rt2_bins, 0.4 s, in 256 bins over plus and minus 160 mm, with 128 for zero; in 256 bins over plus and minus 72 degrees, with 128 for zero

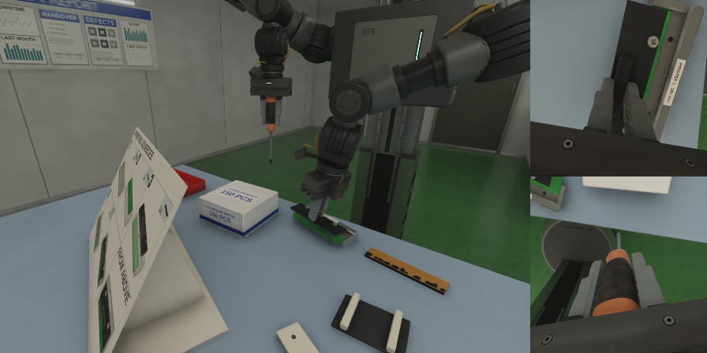R 386 -235 256, 0 0 -100, 34 -94 0, 29. L 489 -20 65, -7 -23 -97, -95 31 -1, 12. Base. Camera 1035 232 392, -75 -56 -36, -60 80 0

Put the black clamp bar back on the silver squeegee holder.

0 128 128 128 128 128 128 254 107 125 117 126 129 128 255 128 128 128
